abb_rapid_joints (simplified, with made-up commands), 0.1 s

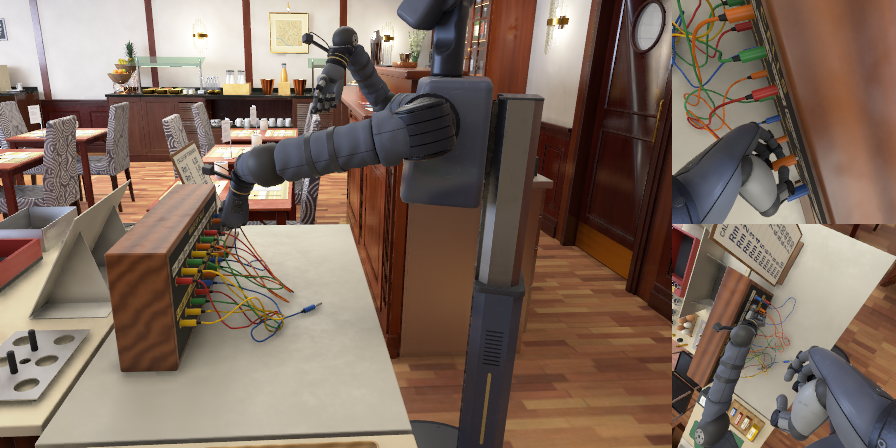R joints 79 56 -38 124 -70 96 -31, 394 -130 521, -1 91 -41, 32 -38 -87, 11, tips 17 29 106, 17 66 108, 6 43 74, -10 41 66, -21 39 59. L joints 75 3 -93 62 59 -63 -165, 669 -73 176, 65 -55 -53, 20 -55 81, 1, tips 17 -36 104, 19 -57 107, 6 -45 63, -10 -43 56, -22 -42 51. Torso joints 789. Camera -26 1197 635, 25 -92 -31, -96 -26 1
T_ROB_R: MoveAbsJ [79.3,56.0,-38.3,124.0,-69.7,96.3,-30.6], v10, fine, tool0;
T_ROB_R: g_MoveTo 10.7;
T_ROB_R: Set_thumb [17.1,28.9,106.1];
T_ROB_R: Set_index [17.3,65.9,107.9];
T_ROB_R: Set_middle [6.4,43.2,74.1];
T_ROB_R: Set_ring [-10.2,40.6,66.2];
T_ROB_R: Set_little [-21.4,38.6,59.2];
T_ROB_L: MoveAbsJ [74.7,2.8,-93.4,61.6,59.3,-63.1,-165.1], v10, fine, tool0;
T_ROB_L: g_MoveTo 0.7;
T_ROB_L: Set_thumb [17.3,-35.5,104.0];
T_ROB_L: Set_index [18.5,-57.4,106.7];
T_ROB_L: Set_middle [6.1,-45.1,62.8];
T_ROB_L: Set_ring [-10.2,-43.0,55.6];
T_ROB_L: Set_little [-22.1,-42.2,50.7];
Set_torso [789.3];

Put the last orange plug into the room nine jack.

T_ROB_R: MoveAbsJ [79.1,55.9,-38.5,123.6,-69.9,96.3,-30.9], v20, fine, tool0;
T_ROB_R: g_MoveTo 11.0;
T_ROB_R: Set_thumb [17.1,28.8,106.1];
T_ROB_R: Set_index [16.8,65.8,108.1];
T_ROB_R: Set_middle [6.3,44.0,73.6];
T_ROB_R: Set_ring [-10.2,40.7,66.4];
T_ROB_R: Set_little [-20.7,38.7,58.9];
T_ROB_L: MoveAbsJ [75.0,2.0,-92.8,58.8,60.2,-62.6,-167.6], v150, fine, tool0;
T_ROB_L: g_MoveTo 0.0;
T_ROB_L: Set_thumb [19.1,-51.1,96.4];
T_ROB_L: Set_index [22.3,-40.9,97.5];
T_ROB_L: Set_middle [6.1,-45.0,62.9];
T_ROB_L: Set_ring [-10.4,-42.5,56.0];
T_ROB_L: Set_little [-21.5,-41.8,51.1];
